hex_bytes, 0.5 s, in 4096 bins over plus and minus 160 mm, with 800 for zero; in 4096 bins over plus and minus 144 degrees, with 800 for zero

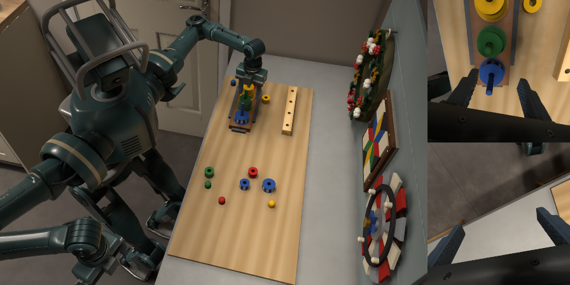R -257 881 300, 0 100 0, 47 0 88, 110. L 145 967 1035, 0 100 0, 90 0 -43, 60. Base. Camera 1121, 0 78 63, 100 0 0

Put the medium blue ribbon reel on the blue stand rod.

8008008008008008000002BABB07D9800800800751800800800
